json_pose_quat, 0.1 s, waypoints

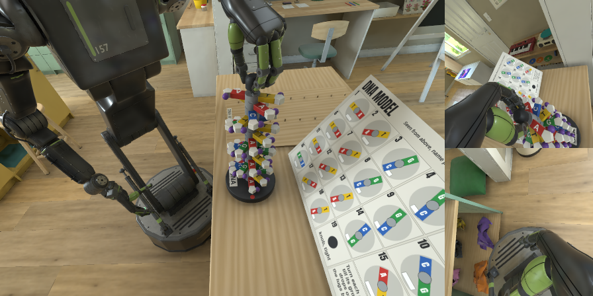R 121 -144 545, 10 87 -48, 43 -47 -77, 96, tips 15 -12 123, 21 106 124, 4 106 125, -13 107 122, -28 104 102. L 489 79 1124, 0 1 -100, -100 6 0, 19, tips 15 -31 123, 24 -66 125, 6 -66 125, -10 -43 56, -22 -42 51. Base. Camera 713 -194 1307, -54 45 -71, 69 71 -8
{"right": {"position": [0.121, -0.144, 0.545], "rotation": [0.486, -0.844, -0.165, -0.155], "gripper": 0.096, "thumb": [0.015, -0.012, 0.123], "index": [0.021, 0.106, 0.124], "middle": [0.004, 0.106, 0.125], "ring": [-0.013, 0.107, 0.122], "little": [-0.028, 0.104, 0.102]}, "left": {"position": [0.489, 0.079, 1.124], "rotation": [0.002, -0.684, 0.729, 0.002], "gripper": 0.019, "thumb": [0.015, -0.031, 0.123], "index": [0.024, -0.066, 0.125], "middle": [0.006, -0.066, 0.125], "ring": [-0.010, -0.043, 0.056], "little": [-0.022, -0.042, 0.051]}, "base": [0.000, 0.000, 0.000]}

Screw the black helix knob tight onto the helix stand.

{"left": {"position": [0.490, 0.080, 1.124], "rotation": [0.006, -0.389, 0.921, -0.001], "gripper": 0.005, "thumb": [0.016, -0.043, 0.120], "index": [0.023, -0.059, 0.124], "middle": [0.006, -0.058, 0.122], "ring": [-0.011, -0.043, 0.056]}}
